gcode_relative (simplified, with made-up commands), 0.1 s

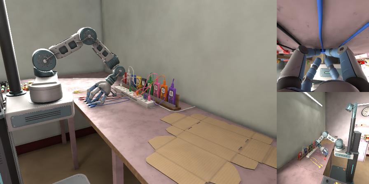R 307 116 26, -77 2 -64, -47 -70 54, 23, tips 0 -22 156, 22 0 156, 0 20 157, -20 0 157. Base. Camera -42 -921 416, 54 79 -30, 83 -56 1

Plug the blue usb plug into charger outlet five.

G91 G1 X0.0 Y0.0 Z0.0 A0.0 B0.0 C0.0 S20.2
